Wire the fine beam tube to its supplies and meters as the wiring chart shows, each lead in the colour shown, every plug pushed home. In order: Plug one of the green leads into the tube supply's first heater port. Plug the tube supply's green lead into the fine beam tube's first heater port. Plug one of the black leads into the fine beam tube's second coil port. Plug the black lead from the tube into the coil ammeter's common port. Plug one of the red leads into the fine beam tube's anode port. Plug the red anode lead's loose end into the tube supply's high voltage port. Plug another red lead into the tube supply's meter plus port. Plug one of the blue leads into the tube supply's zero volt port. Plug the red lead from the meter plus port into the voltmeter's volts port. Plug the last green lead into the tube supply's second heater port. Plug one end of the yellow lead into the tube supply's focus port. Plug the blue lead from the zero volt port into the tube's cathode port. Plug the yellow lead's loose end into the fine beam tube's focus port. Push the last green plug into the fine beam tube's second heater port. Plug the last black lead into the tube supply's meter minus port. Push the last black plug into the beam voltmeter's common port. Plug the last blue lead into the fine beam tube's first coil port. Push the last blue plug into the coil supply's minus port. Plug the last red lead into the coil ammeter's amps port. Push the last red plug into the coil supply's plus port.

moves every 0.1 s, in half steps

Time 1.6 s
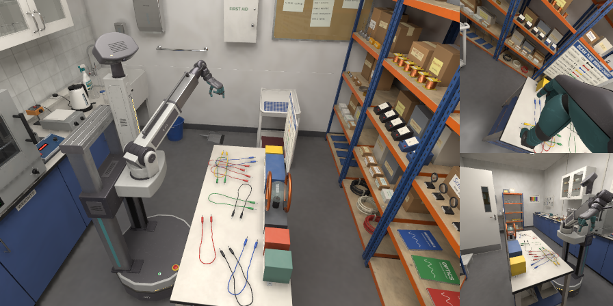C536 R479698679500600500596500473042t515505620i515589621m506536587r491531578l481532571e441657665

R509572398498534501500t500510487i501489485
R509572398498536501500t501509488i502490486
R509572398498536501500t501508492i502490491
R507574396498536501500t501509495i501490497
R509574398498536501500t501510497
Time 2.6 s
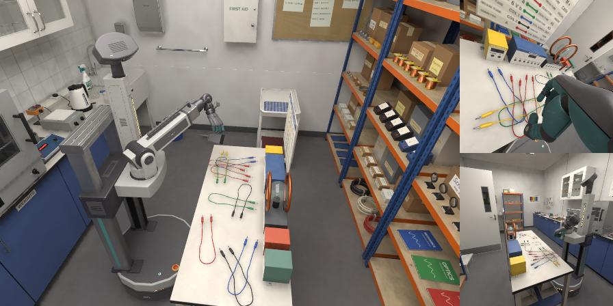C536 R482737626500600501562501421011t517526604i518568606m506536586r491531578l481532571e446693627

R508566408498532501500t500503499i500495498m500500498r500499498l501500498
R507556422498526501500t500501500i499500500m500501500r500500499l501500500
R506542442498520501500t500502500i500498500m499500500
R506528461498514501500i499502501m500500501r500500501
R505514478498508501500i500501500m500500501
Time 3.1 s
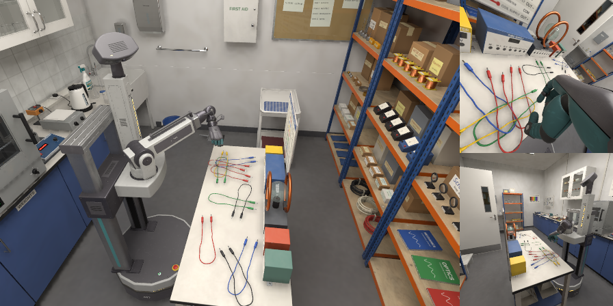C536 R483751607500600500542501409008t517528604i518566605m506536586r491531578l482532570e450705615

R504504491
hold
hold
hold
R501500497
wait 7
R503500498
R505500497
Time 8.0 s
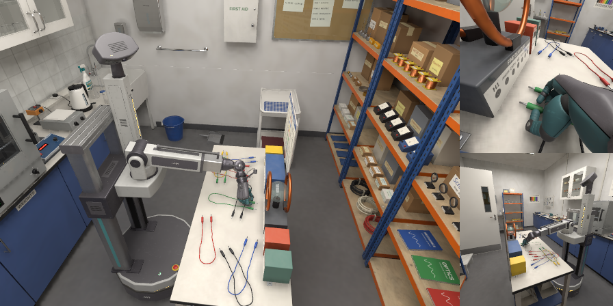C536 R535792520546588492476503403001t518533602i518562603m506535585r491531577l482532569e491744551

R500520500t500497502i500503502m500501502r500501501l500500502
R500518500t500499501i500500502
Rt499502502i500498502
Rt498503502
Ri499498502
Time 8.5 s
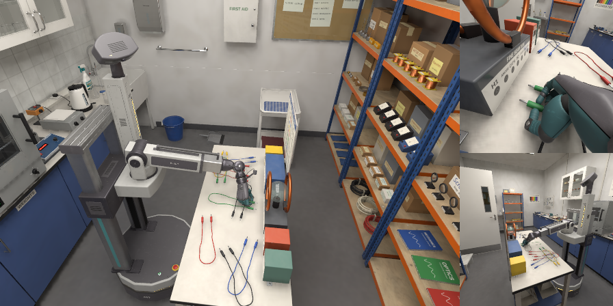C536 R534792520546589491476503403000t520533603i520559602m506536586r491531577l481532570e491745551

Rt498501501i499501502
Rt498504499i500497499m500500499r500499499l501500499
Rt499508497i501493497m500498496r500499496l502499496
Rt499511496i501491496m500498496
Ri502491496m500498496r500499496l502500496
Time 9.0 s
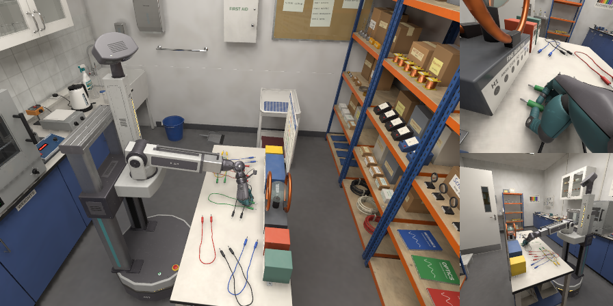C536 R534793520546589492476503403000t520536602i519558602m506535583r492531575l482531567e491745551

Rt499510496i502491496m500498496r500499496l502500496
Rm500499496r500499496l502500496
Ri500490496m500499496r500499496l501499496
Rm500499496r500499496l501499496
Rt498510495m500499496r500499496l500500496
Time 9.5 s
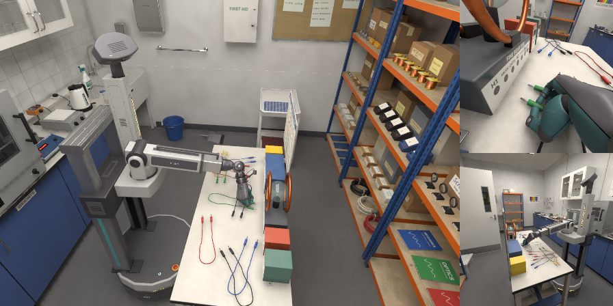C536 R534793520546588492476503403000t521537603i519557602m507533577r492529571l484530561e491745551

Rm500499496r500499496
Ri502490496m500499496r500499496
Rm500500496r500500496l500501498
hold
R505502497
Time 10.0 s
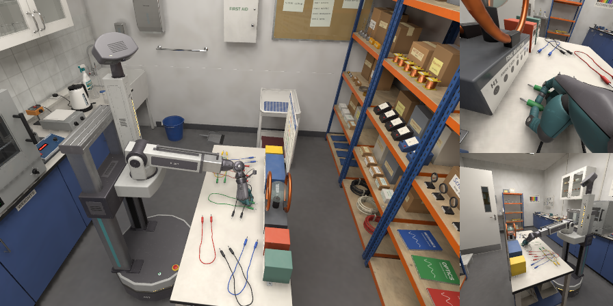C536 R534793520546588492476504403000t521537603i521558602m507532571r492529566l483531557e491745552

R505484497t498509496i500491496m500500498r500500497
R504454500500496500500
R500426507500494500500t500506496i499493496
R500412531498492501500t500504497i497496498
R499412558497488499500t501505496i498495497
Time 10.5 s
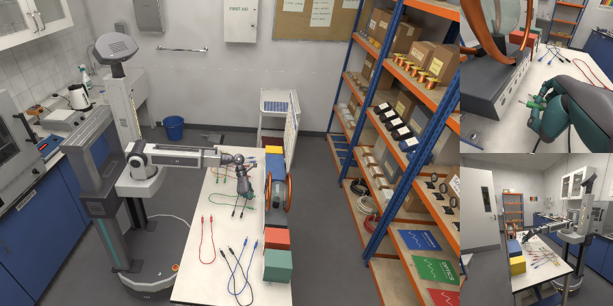C536 R535778523546589494480503402000t518537605i521558603m507532570r492529564l483531556e489732553

R485446585497488499500t501506496i500494497
R472486605498490501500t501507495i501493496
R481516609498492501500t500508495i501492495
R498534598497492499500t500509494i501491494
R518548566
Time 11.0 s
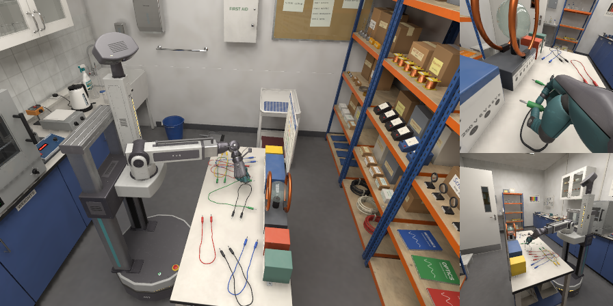C536 R531775549547588495489500401000t518537604i519558603m507532569r492529564l483531556e483730574

R535552532i502491495
R535542511501498502500
R526524500
R514512496t501508495i501492496
Rt500504497i500495498
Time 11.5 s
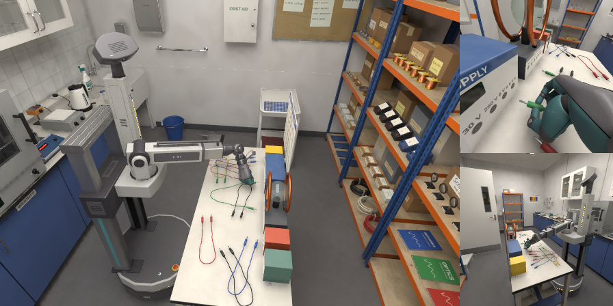C536 R538784554546588495490500400000t518537604i520558603m507532569r492529564l483531556e490738578

Ri500496498m500500501
Rl501500501
Rl501500502
Ri501495497m500500501r500501499
hold
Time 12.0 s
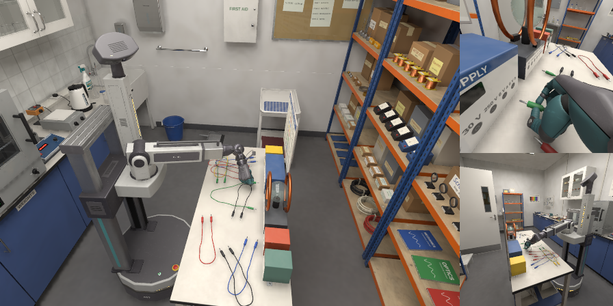C536 R538784554546588495490500400000t518537604i519559604m507532570r492529564l483531557e490738578

hold
R513498499500502500500
R528498499501504502500
R532500499501504502500
R531500500501504502500
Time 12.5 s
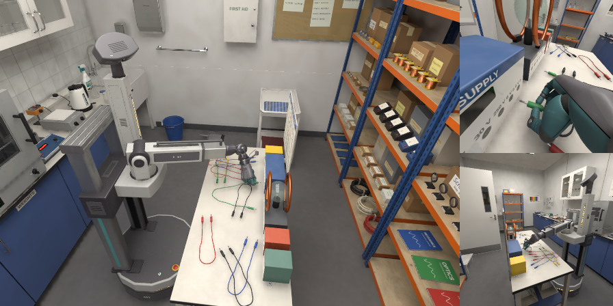C536 R542784554546589495488500401000t518537604i519559604m507532571r492529565l483531557e496738578

R525500498
R519500497
R512500497
R510500496
hold
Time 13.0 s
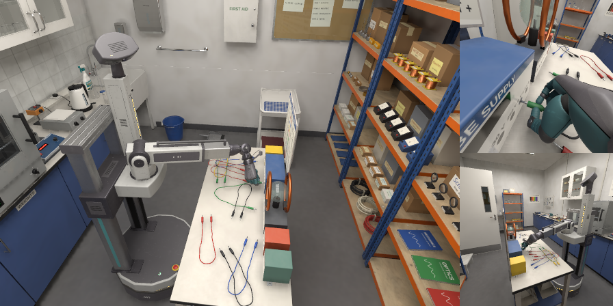C536 R547783554545589494487501401000t518537604i519559604m507532571r492529565l483531557e501737579

hold
hold
Rt500503498
hold
R502500499t500504497i501493496m500501501r499500499
R503500498t500508495i502490494m500501502l500500502
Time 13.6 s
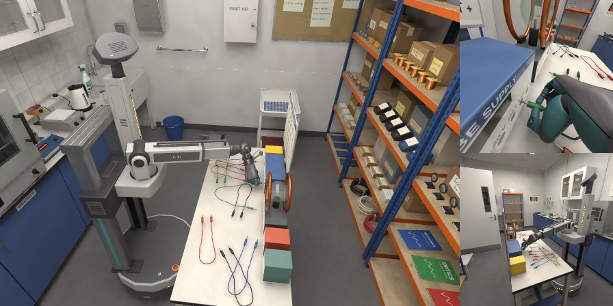C536 R547783553545589494487500401000t518537604i519558604m507532571r492529565l483531557e501737579

R508500497t501511493i503488492m500500501
R512500497m500500499l501500501
R515500498t502513492i503487492r500500498
R518502495t502516490i503486491l501500500
R521504496t503518488i504484489
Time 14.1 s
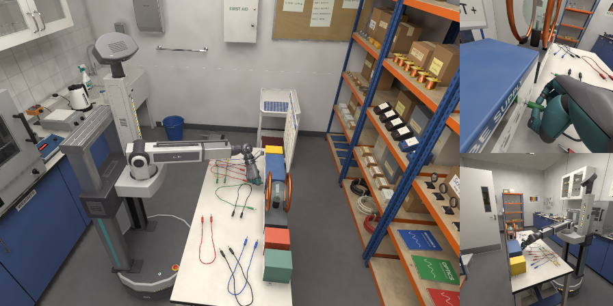C536 R549783553545589494487500401000t517537604i519557602m507533571r492529565l483531557e503737578

R521502496t504520486i504482488
R524504497t505522484i504481486
Rt507524481i505479484m500500499
hold
R512504497t507524482i505479483
hold
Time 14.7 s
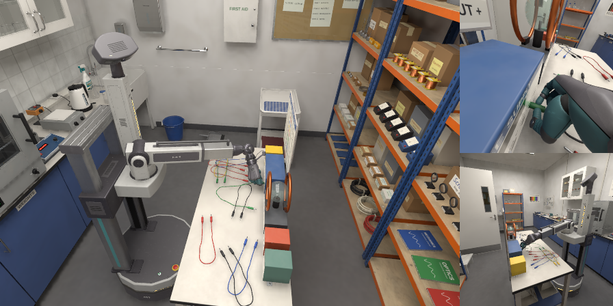C536 R552783553546589494487500401000t514538604i519557602m507533570r492529565l483531557e506738578

hold
R506504498t503513492i502488493r500500499
R499504498t501500500i501500500r500500501
Rt500499500i500501500r499500500
R502502499r500500499
R496490498t499499499i499500500r500500499
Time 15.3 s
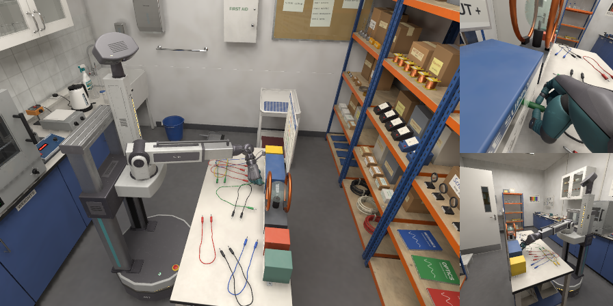C536 R551783553546589494487500401000t515536605i520558603m507533570r492529565l483531557e505738578

R490476499t500498499i500501500
R477464501500500500500t500495500i499505501m500500501r500500501l500500501
R466462503499500498500t501492500i498508502m500500503r499501505l499501504
R468472501t502494500i498507502m500502509r499501506l499500506
R478484499m500502509l500500509
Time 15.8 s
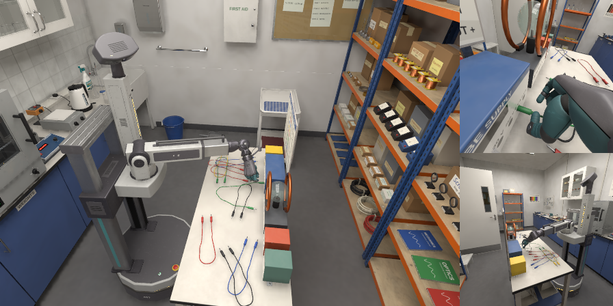C536 R545775554546589494487500401005t515529604i518565604m507533573r491530569l482532560e498731579

R490492499t502499500i500502501m500501506r500501503l500500506
Rm500501507r500501503l500501504
Rm499502507r500501503
Rm499502507r500501503l500501502
R500502496m500501503r500501503l500501502
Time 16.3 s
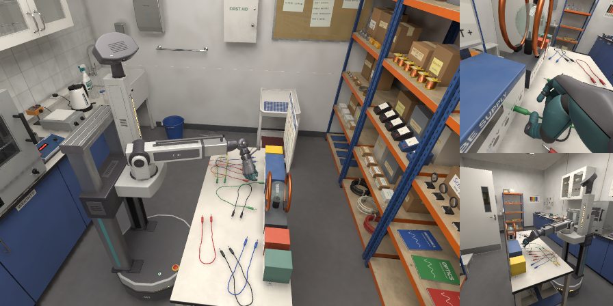C536 R543774554546589494487500401008t517528604i518567605m506535584r491531575l482532566e497730579

R492502477500502500500m500501502r500500502
R481502451501506502500r500500502l500500504
R466502417500508504500
R456504393502510506500
R451504382502512506500
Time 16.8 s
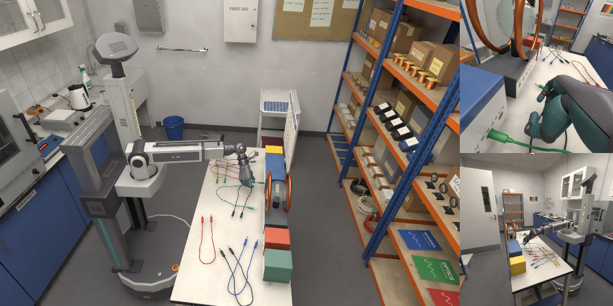C536 R536775537543590492481501402009t517528604i518567605m506536587r491531578l482532570e492730565

R451506382500512507500
R455516396499510506500
R464526414499508503500
R476526439
R486522464499502503500
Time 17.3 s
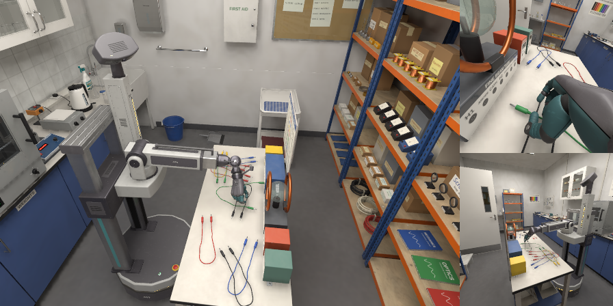C536 R525780512540591490474501403009t517528604i518567605m506536587r491532578l482532571e484733545

R495514484
hold
hold
R502500499
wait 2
R512512497501502494500i500499500
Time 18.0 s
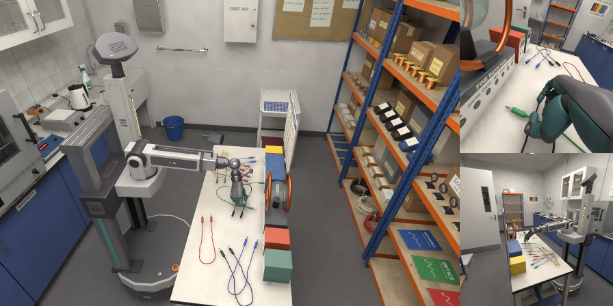C536 R524781510539592489474500404009t517528604i518567605m506536587r491532578l482532571e484734544

R526524496502502492500t500503499i500496498m500500499r500499498l501500499
R533536496502500492500t500501500i500498499m500500501r500500499l501500500
R535540495502500492500t500502500i500497499m500499500
R523538495501502494500t501506498i501494498m500499497r500499497l501500498
R509532499501502497500t500499500i500500501m500501500r499500500l500500501
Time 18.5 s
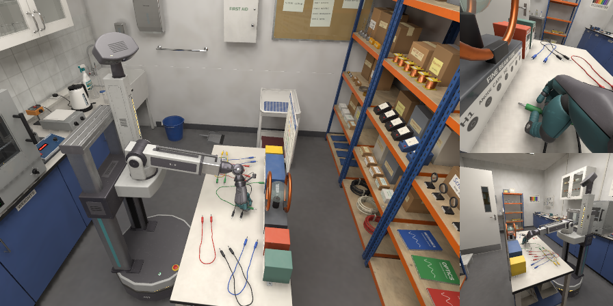C536 R531791509545589490472503404004t517531603i518563604m506535586r491531578l482532570e489743543

R502526499t500500501m500501501r500500501
R500522500
R502522499t500501501i500498501r500501501
Rt499503502
R502520499502500499500i500498502
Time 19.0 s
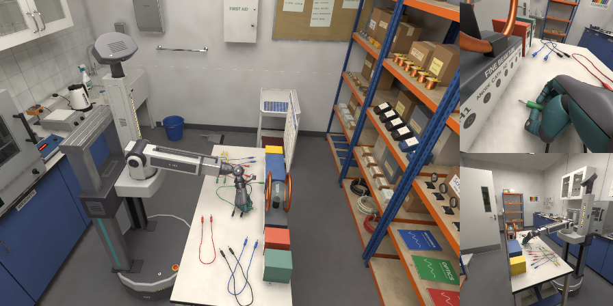C536 R531793509545589490472503404000t519533602i519559602m506536586r491531578l482532570e490745543

Rt498501502i500498502
Rt498502500i500499501r500500499l501500500
R503520498t498506499i500495499m500499497r500499496l501500497
Rt499510496i501492496m500498496l502499496
Rt499511496i501491496m500498496r501499496
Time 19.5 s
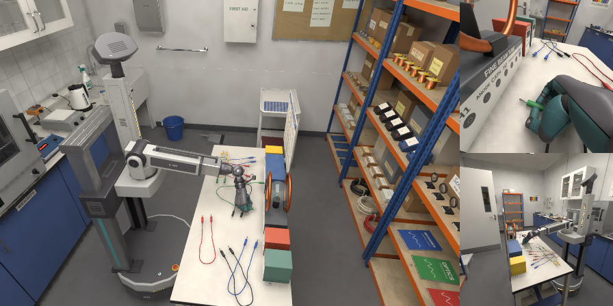C536 R531793509545589490473503404000t520536602i519557602m506536584r491531576l482532568e489745543

Rm500498496r501499496l502500496
Rm500498496r501499496l502500496
Ri502491496m500499496r500499496
Rm500499496r500499496l501499496
Rm500499496r500499496l500499496
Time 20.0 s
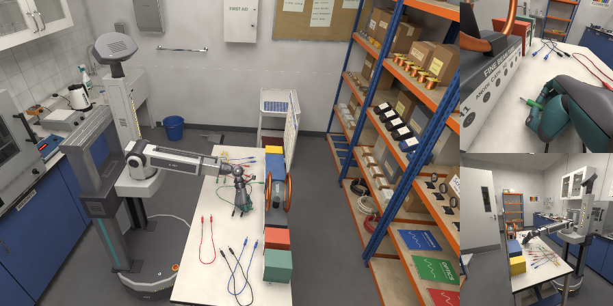C536 R531793509546588490473504404000t521537602i521557602m507533578r492529571l484531562e489745543

Rt498510496i500490496m500499496r500499496
Rm500499496r500499496l500500498
Rm500499496r500499496l500501498
hold
R503514498m500500497r500500497
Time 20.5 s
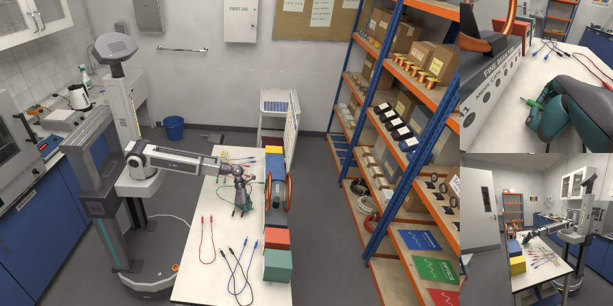C536 R531793509546588490473504404000t521537603i519557601m507532573r492528567l483531558e489745543

R505500497
R503482498500498500500
R503454501500494500500m500501499r500501498
R497436514498490501500t499507496i501492496l501500500
R491444546496482500500t499506497i501494497r500501497
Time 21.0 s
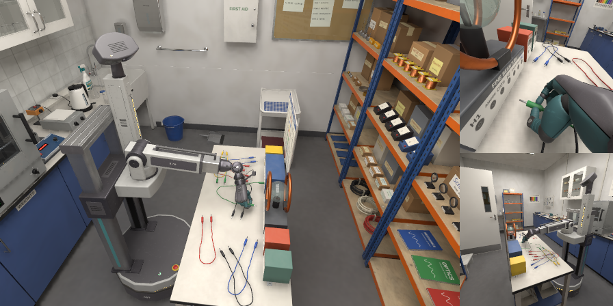C536 R532786510546588492475504403000t519537604i519558603m507532570r492528565l483531557e487737543

R491468565496478500500t500507496i502493496
R504502554496482500500t501508495i502492495
R516522533497488499500t501508495
R521524510t501505497i500495498
R519516500r499500499l500500501
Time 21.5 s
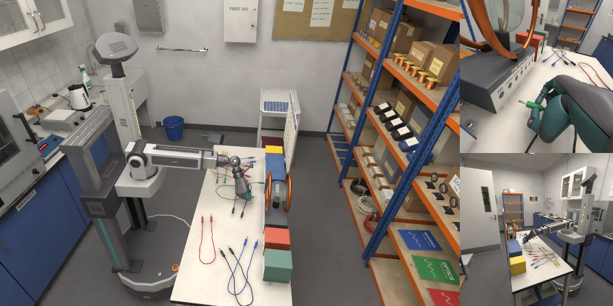C536 R533783522547588495490500400000t518536605i520558603m507533570r492529564l483531556e485737552

Rm500500501
Rl500500502
hold
hold
hold
hold
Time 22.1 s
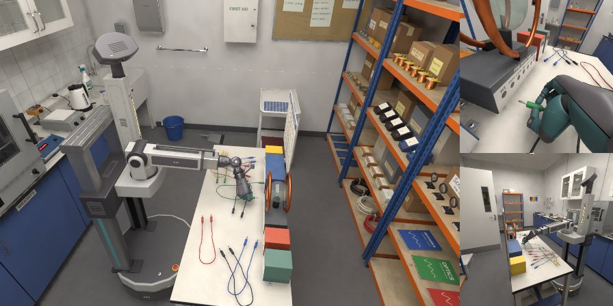C536 R534784522547588496490500400000t518536605i519558604m507533571r492529564l483531557e486738552

R513500499499504503500
R527498497500506504500
R532498499500506504500
R529498498501506502500
R525498498500504500500
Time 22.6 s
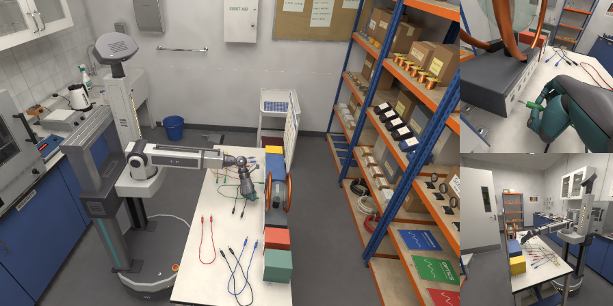C536 R539784522544589494486500401000t518536605i519558604m507533571r492529564l483531557e494737552

R519500497
R515500498
R510500496
R505500497
hold
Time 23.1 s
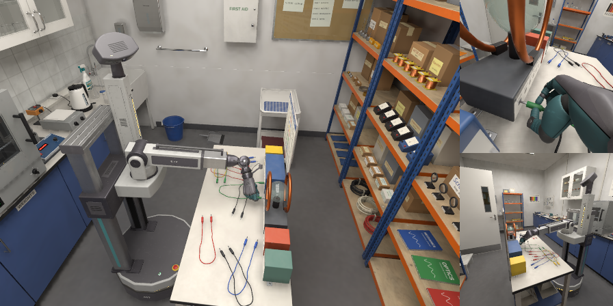C536 R543783521544589493485500401000t518536605i519558604m507533571r492529564l483531557e498737552

hold
hold
R502502499
hold
R500502500
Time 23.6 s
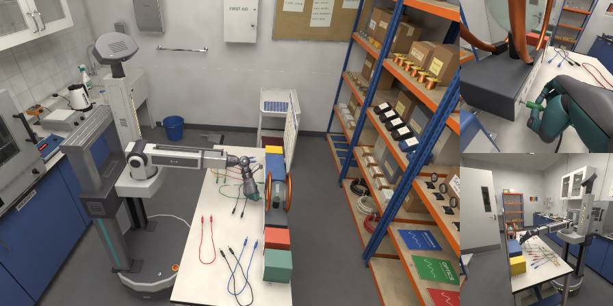C536 R543784521544589493485500401000t518536605i519558604m507533571r492529564l483531557e498737552

R500502500
hold
hold
hold
R504500500i501493496m500500501r500501499l501500502
R509500499t501510494i502490493m500500502r500501500
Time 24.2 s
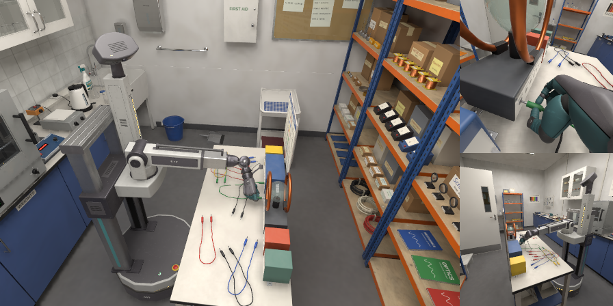C536 R544784521544589493485500401000t518536605i519558604m507533571r492529565l483531557e498738552

R512500497t501512493i502488492m500500501r500501499
R515500498t502514492i503487491m500500499r500500498l501500501
R519502497t503516490i502486490l501500500
R521504496t503519488i502484489
R521504496t504521486i504483488
